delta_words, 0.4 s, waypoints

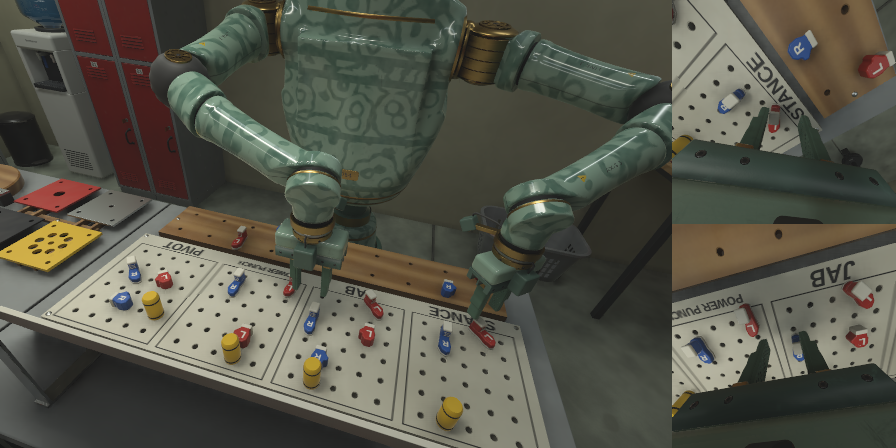R -11 432 417, 1 100 0, 97 -1 -26, 42. L 304 435 391, -1 100 0, 91 1 41, 42. Base. Camera 1326, 5 58 82, 100 -8 0

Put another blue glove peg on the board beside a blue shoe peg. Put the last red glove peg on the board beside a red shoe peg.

R left 57 up 2 away 154 tipaway 0 L right 40 up 1 away 89 cw 27 B500500500
